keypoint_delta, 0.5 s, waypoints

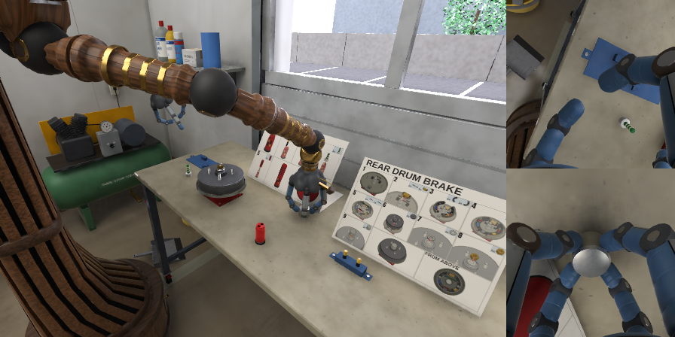R 200 618 834, 0 100 0, -97 0 22, 35, tips 0 -26 178, 27 1 178, 0 28 179, -28 0 178. L -406 432 1365, 36 90 24, 82 -43 38, 30, tips 0 25 163, 146 0 157, 0 -25 163, -146 0 158. Base. Camera 653, 0 47 88, 100 0 0

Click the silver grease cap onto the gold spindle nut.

R458442508519492509548502503t500524486i468500481m500464477r534500479 L500500500504497502496501499t500499500i499500501m500500500r501500501
